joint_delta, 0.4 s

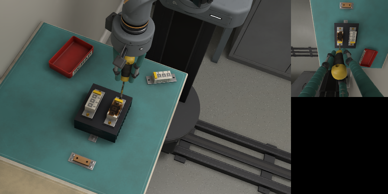R joints -9 29 11 122 -15 55 102, 480 -74 1037, -1 -1 -100, 69 -72 0, 28. Torso joints 813. Base. Camera 1113 78 1915, -55 -7 -83, -33 93 14

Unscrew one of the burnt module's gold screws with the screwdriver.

R603352486526509487046491
